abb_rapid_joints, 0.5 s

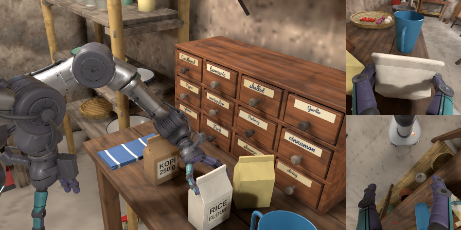R joints 154 10 50 102 -27 -70 -35, 272 -36 1011, 0 0 -100, 0 100 0, 83, tips 0 -50 96, 8 49 97, -8 49 97. L joints 124 18 -7 82 -91 48 137, 491 203 896, 65 -59 -47, -67 -74 1, 74, tips 0 45 96, 8 -40 97, -8 -41 97. Torso joints 245. Camera 498 -345 1349, -15 87 -47, 99 17 0
T_ROB_R: MoveAbsJ [154.4,10.2,50.0,102.0,-27.5,-70.2,-34.7], vmax, fine, tool0;
T_ROB_R: g_MoveTo 83.2;
T_ROB_R: Set_thumb [0.0,-49.8,96.1];
T_ROB_R: Set_index [7.6,49.0,96.9];
T_ROB_R: Set_middle [-7.6,49.0,96.9];
T_ROB_L: MoveAbsJ [123.5,17.9,-7.3,82.0,-90.7,48.0,137.1], vmax, fine, tool0;
T_ROB_L: g_MoveTo 73.9;
T_ROB_L: Set_thumb [0.0,45.0,95.6];
T_ROB_L: Set_index [7.6,-39.5,96.7];
T_ROB_L: Set_middle [-7.6,-40.8,96.6];
Set_torso [245.4];

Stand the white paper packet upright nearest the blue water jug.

T_ROB_L: MoveAbsJ [120.7,17.9,-7.5,78.6,-93.4,50.8,138.3], vmax, fine, tool0;
T_ROB_L: g_MoveTo 59.5;
T_ROB_L: Set_thumb [0.0,41.2,97.1];
T_ROB_L: Set_index [7.6,-36.2,97.1];
T_ROB_L: Set_middle [-7.6,-36.5,97.3];
